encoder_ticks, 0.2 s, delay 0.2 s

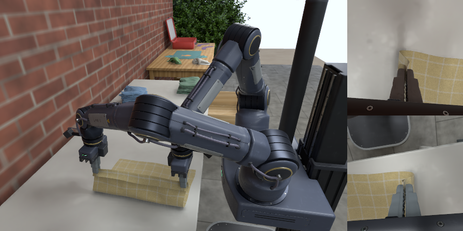R joints -72 59 -24 93 14 49 -131, 306 167 908, -3 1 -100, 7 100 0, 2. L joints 8 60 32 63 -54 68 30, 635 151 909, 11 0 -99, -2 -100 -1, 2. Torso joints 530. Base. Camera 214 729 1457, 19 -87 -46, -98 -19 -3
1232,2717,1779,3110,2208,2605,556,2,2145,2736,2410,2768,1439,2820,2391,2,530,0,0,2048

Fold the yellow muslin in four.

1254,2665,1774,3196,2192,2569,521,3,2095,2755,2406,2763,1432,2817,2435,3,530,0,0,2048
